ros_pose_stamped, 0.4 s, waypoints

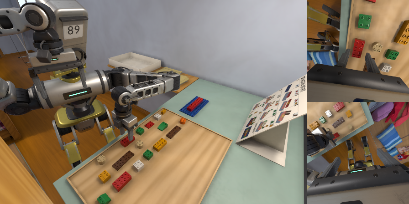R 271 -45 319, 0 0 -100, 0 -100 0, 110. L 328 125 59, 0 1 -100, 97 26 0, 46. Base. Camera 793 -50 563, -69 47 -56, 56 83 1
right_pose: {position: {x: 0.2706, y: -0.0450, z: 0.3191}, orientation: {x: 1.000, y: 0.000, z: 0.000, w: 0.000}}
right_gripper: {position: 0.1100}
left_pose: {position: {x: 0.3279, y: 0.1248, z: 0.0588}, orientation: {x: -0.609, y: -0.793, z: -0.002, w: 0.002}}
left_gripper: {position: 0.0464}
base: {forward: 0.0000, left: 0.0000, turn_left: 0.000}

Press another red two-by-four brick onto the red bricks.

right_pose: {position: {x: 0.2706, y: -0.0448, z: 0.3190}, orientation: {x: 1.000, y: 0.000, z: 0.000, w: 0.000}}
left_pose: {position: {x: 0.3282, y: 0.1228, z: 0.0524}, orientation: {x: -0.610, y: -0.793, z: -0.001, w: 0.001}}
base: {forward: -0.0002, left: -0.0001, turn_left: 0.000}
